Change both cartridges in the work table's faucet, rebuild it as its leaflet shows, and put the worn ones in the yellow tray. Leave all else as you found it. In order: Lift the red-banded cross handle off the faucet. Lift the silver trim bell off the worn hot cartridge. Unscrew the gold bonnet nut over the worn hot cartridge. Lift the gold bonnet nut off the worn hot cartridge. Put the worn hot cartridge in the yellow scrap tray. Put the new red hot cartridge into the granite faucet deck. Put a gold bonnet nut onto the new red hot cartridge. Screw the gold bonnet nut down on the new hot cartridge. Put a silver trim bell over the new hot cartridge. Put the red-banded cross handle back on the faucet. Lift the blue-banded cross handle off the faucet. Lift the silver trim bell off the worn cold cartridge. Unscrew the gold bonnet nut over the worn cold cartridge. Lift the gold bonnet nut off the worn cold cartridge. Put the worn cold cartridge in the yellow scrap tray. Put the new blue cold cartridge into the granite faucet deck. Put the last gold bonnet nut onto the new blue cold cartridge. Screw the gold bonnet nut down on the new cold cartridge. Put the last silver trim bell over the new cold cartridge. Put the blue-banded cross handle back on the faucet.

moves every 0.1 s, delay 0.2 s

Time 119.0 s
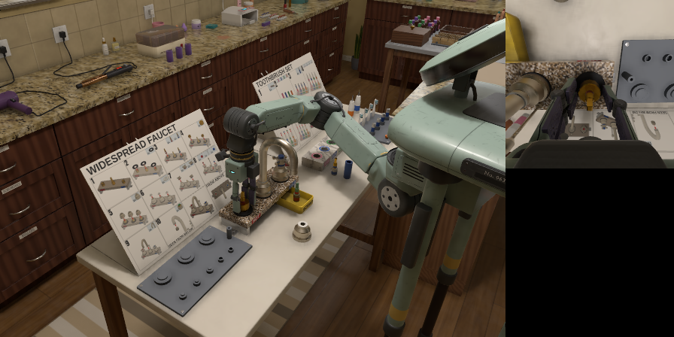C532 R493679496500600500459500409044e554638559

R500500500500448501500e500500500
R500500499500448500500e501498500
R500500500500447500500
R500500500500447500500e501498500
R500500500500447500500
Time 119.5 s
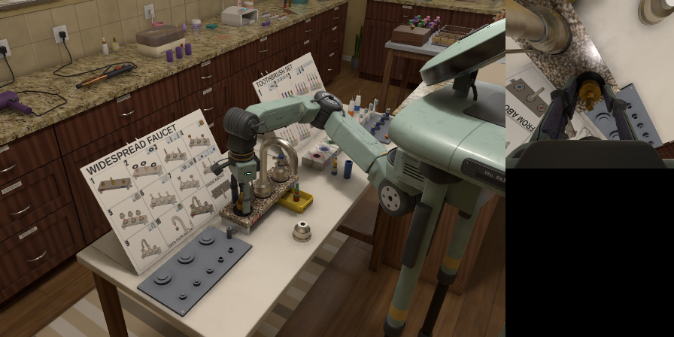C532 R493679496500600500556500417044e554638559

R500499500500447500500e501498500
R500500500500447500500e501499500
R500500500500447500500e500500500
R500500500500447500500e500499500
R500500500500446500500
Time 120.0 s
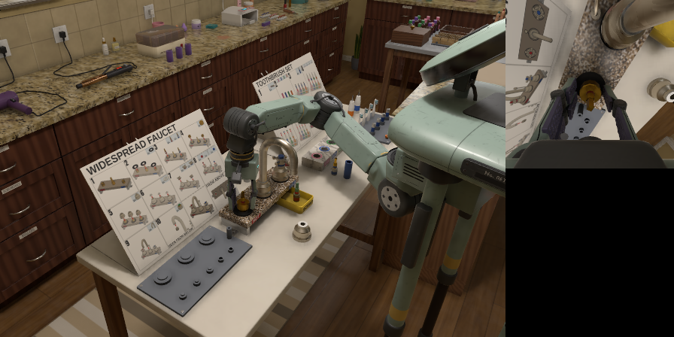C532 R493679496500600500600500492044e554638559

R500500500500446500500e501499500
R500501500500447500500e501498500
R500500500500447500500e503494500
R500500500500447500500
R500500500500447500500e501499500
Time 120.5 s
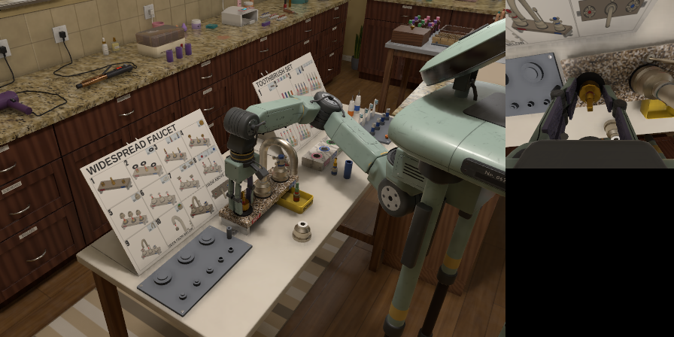C532 R493679496500600500560500580044e554638559

R500500500500448500500e501498500
R500500500500465500500
R500500500500486500500
hold
hold
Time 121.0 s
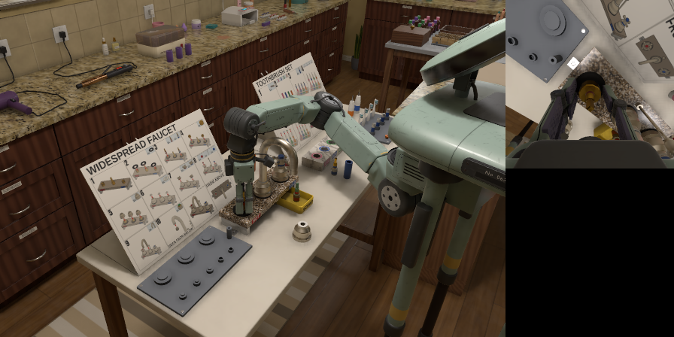C532 R493679496500600500483500598044e555638559

R500500500500500500480
hold
hold
hold
hold
hold
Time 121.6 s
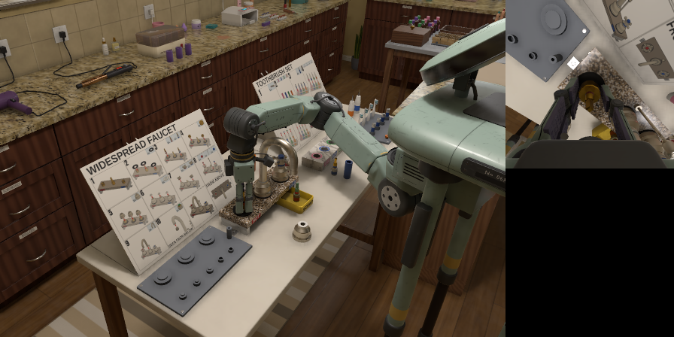C532 R493679496500600500482500598035e554638559

R500500500500502500500
R500500500500518500500
R500500500500538500500
R500500500500548500500
R500500500500550500500
